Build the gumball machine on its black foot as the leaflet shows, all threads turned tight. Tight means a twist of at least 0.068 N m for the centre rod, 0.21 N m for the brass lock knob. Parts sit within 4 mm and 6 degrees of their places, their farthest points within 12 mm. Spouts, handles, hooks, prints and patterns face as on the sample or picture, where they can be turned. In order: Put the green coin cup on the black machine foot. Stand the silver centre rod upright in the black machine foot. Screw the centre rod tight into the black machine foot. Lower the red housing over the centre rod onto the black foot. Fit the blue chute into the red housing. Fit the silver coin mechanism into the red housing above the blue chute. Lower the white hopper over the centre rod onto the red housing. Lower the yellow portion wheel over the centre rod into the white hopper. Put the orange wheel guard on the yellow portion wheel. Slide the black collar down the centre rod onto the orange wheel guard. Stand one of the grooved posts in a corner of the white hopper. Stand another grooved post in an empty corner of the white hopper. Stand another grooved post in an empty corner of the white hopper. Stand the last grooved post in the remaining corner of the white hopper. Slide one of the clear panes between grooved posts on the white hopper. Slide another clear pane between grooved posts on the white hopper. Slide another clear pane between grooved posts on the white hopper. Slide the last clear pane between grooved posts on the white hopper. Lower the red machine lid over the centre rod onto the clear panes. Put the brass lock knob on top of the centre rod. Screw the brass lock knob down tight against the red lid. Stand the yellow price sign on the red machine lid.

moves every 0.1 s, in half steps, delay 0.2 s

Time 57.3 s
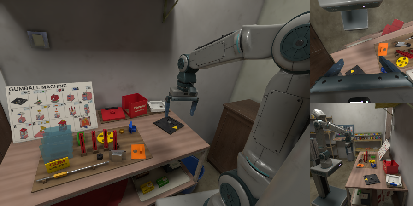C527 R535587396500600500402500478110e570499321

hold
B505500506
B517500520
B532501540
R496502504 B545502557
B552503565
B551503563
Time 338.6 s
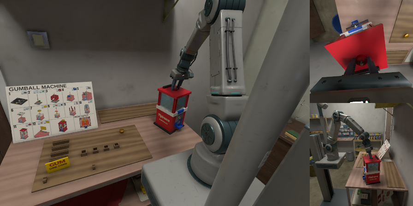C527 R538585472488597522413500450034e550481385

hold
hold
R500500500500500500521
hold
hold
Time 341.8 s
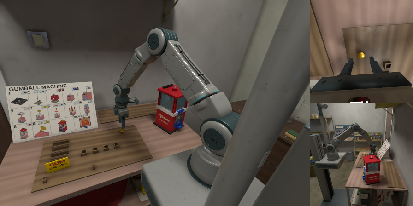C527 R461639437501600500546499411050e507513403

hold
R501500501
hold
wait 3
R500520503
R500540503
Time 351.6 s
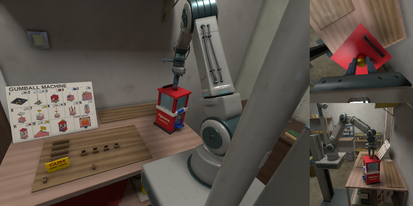C527 R538581472501600500515500599029e531488391

R499502501500622500500
R499502501500622500500
R499502501500618500500
R497502500501588501500
R497502500501554501500
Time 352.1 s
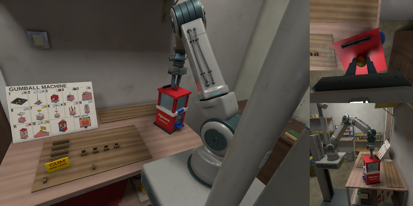C527 R538581472501600500594499534029e522492391

R497502500500526500500
hold
hold
hold
R497502500500498500510
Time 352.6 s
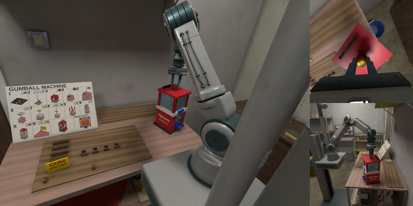C527 R538581472501600500600499498029e519493391

hold
hold
hold
R503500500500484500500
R503500500500458500500
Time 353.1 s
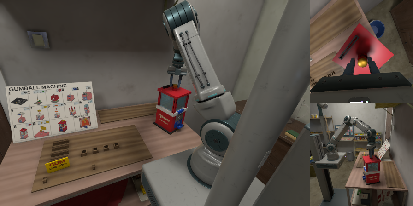C527 R538581472501600500600499499039e519493391

R501500499500426500500
R501500499500400500500
R500498500500384500500
R501500501500380500500
R500500500500378500500
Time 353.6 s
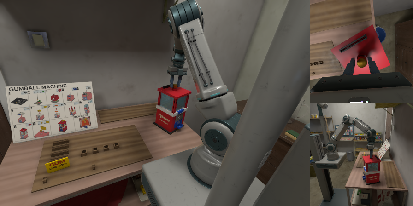C527 R538581472501600500585499553039e526490391

R501500499500378500500
R500498500500378500500
R500498500500380500500
R500500500500380500500
R501500499500380497500
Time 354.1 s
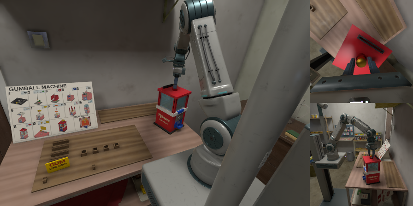C527 R538581472500600500493500600039e535487391

R503500500501378499500
R500500500500378500500
R500500500500378500500
R500500500499380499500
R500500500499380499500
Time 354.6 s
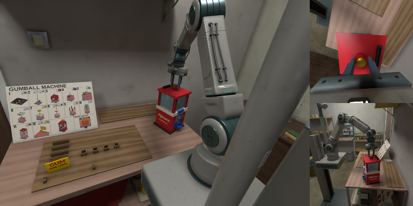C527 R538581472500600500409500542039e542486392

R500500500500378500500
R500498500500378500500
R501498499500380500500
R500500500500380500500
R501500501500378500500
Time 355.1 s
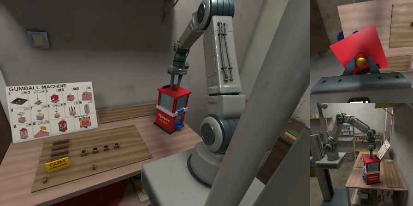C527 R538581472500600500420500440039e549485393

R501500501501378499500
R500500500501378499500
R499500499500380500500
R501500499499380499500
R503500500500378500500
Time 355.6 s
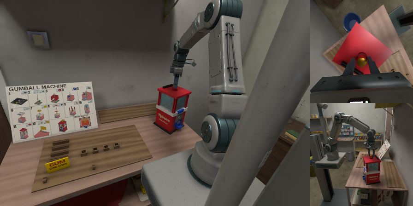C527 R538581472500600501515501401039e555485394

R500500500500378500500
R500500500500378500500
R500500500500380500500
R500500500500398500500
R500500500500428500500
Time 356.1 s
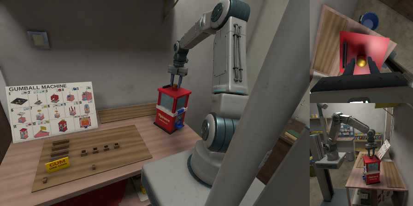C527 R538581472500600500594500466039e562486396

R500500500500460500483
hold
hold
hold
hold
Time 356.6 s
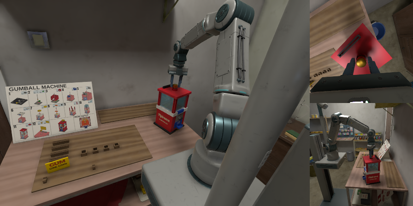C527 R538581472500600500599500511039e564487396

hold
R500500500500516500500
R500500500500542500500
R500500500500574500490
R500500500500600500500
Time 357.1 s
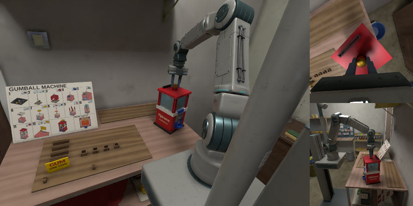C527 R538581472500600500600500504029e563486396

R500500500500616500500
R500500500500620500500
R500500500501620501500
R499500501501622501500
R499500501501622501500
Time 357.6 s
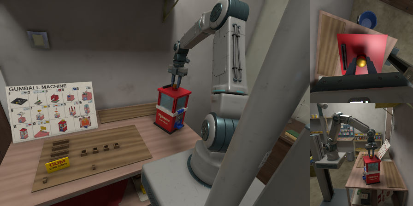C527 R538581472501600500571499429029e558486395

R499500501501622501500
R499500501501620501500
R499500501501620501500
R499500501501622501500
R499500501503622500500
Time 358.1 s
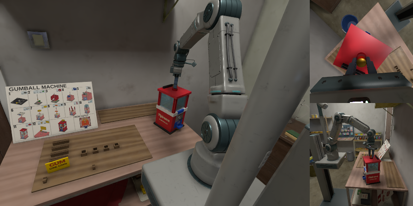C527 R538581472501600500462500408029e551485393

R499500501503622500500
R500500503501622501500
R499500504501622501500
R497500503501620499500
R500502503501620499500e466504494
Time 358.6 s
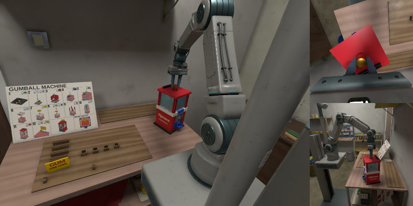C527 R538581472500600500400500490029e544485393

R500502503501622501500
R500502503500622500500
R500502503500622500500
R499502501501622501500
R499502501500620500500
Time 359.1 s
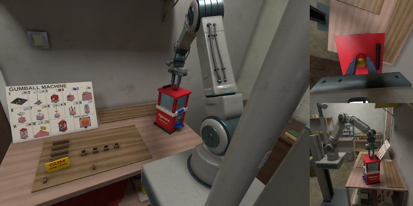C527 R538581472500600500444500583029e537487392

R499502501500620500500
R499502501501622501500
R499502501501622501500
R499502501500622500500
R500502500500620500500
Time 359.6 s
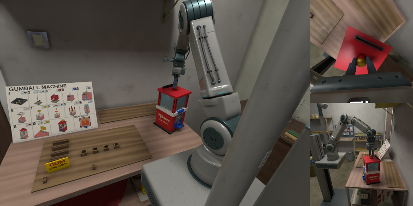C527 R538581472501600500537500593029e531489391

R500502500500620500500
R497502500500604500500
R497502500500572500500
R497502500501538501500
R497502500501516501500
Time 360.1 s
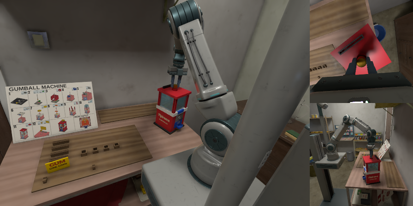C527 R538581472501600500600499509029e521493391

hold
hold
R497502500500498500510
R497502500500498500509
R500502500501494501500
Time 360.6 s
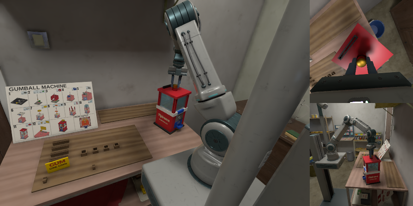C527 R538581472501600500600499498034e520493391

R503500500501470501500
R503500500500440500500
R501498501500410500500
R500498500500390500500
R501498499500382500500
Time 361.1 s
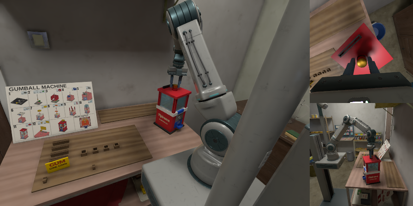C527 R538581472501600500597499526038e524491391

R501500499500380500500
R500500500500378500500
R501500501501378499500
R500500500501378499500
R501500499499378499500
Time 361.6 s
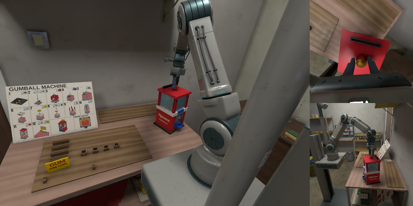C527 R538581472500600500525500597038e533488391

R500500500499378499500
R501500501500380500500
R500498500500380500500
R501498499500378500500
R500500500500378500500
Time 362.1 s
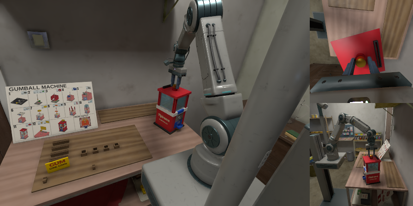C527 R538581472500600500427500568038e540486392

R500502500500378500500
R500500500499378499500
R500498500500378497500
R500498500500380500500
R501500499500380500500
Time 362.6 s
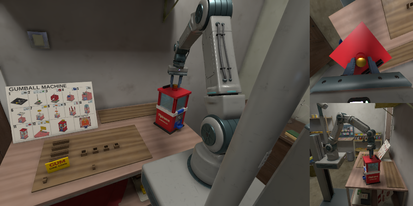C527 R538581472501600500406501467038e547485393

R501500499500378500500
R500500500500378500500
R500500500500378500500
R500500500500378500500
R500500500501378499500
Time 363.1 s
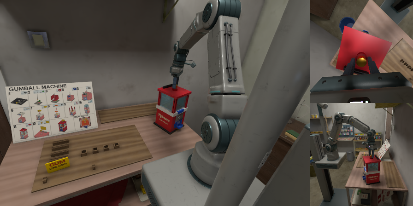C527 R538581472500600500484500401038e554485394

R500500500501380499500
R500500500499380499500
R501500499499378499500
R501500501500378500500e520504503
R500500500500384500500
